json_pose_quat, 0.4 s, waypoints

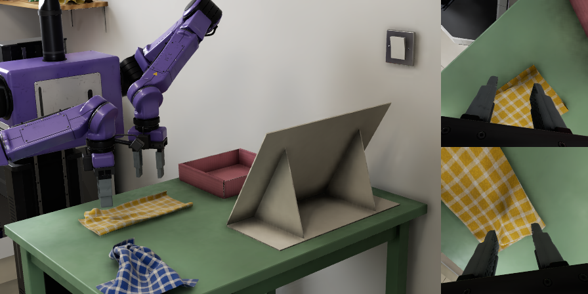R 454 -79 74, -1 0 -100, 92 -38 -1, 49. L 357 108 74, 0 1 -100, 74 68 0, 49. Base. Camera 1954 -828 685, -77 57 -28, 60 80 -3
{"right": {"position": [0.454, -0.079, 0.074], "rotation": [0.003, -0.831, -0.556, 0.001], "gripper": 0.049}, "left": {"position": [0.357, 0.108, 0.074], "rotation": [0.003, -0.403, -0.915, -0.002], "gripper": 0.049}, "base": [0.000, 0.000, 0.000]}

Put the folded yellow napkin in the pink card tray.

{"right": {"position": [0.485, -0.061, 0.073], "rotation": [0.001, -0.925, -0.381, 0.008], "gripper": 0.052}, "left": {"position": [0.358, 0.090, 0.072], "rotation": [-0.008, -0.262, -0.965, 0.001], "gripper": 0.052}}
